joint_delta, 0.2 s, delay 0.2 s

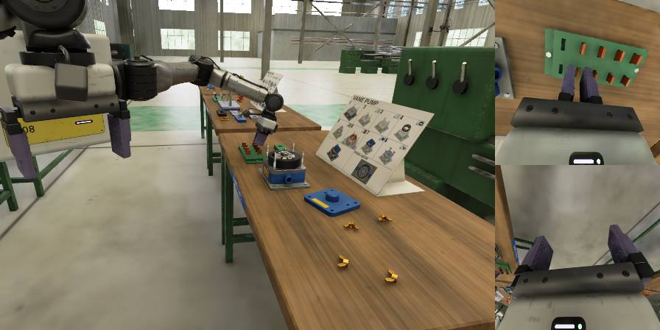R joints 105 26 -88 94 -76 98 -110, 519 -78 1131, 0 0 -100, 0 -100 0, 94. L joints 86 121 -107 88 101 -88 -158, 74 716 894, -18 -29 -94, -84 54 0, 13. Torso joints 305. Camera 911 -175 1256, -66 66 -36, 70 72 2

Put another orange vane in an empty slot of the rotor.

L511488449479498541477500
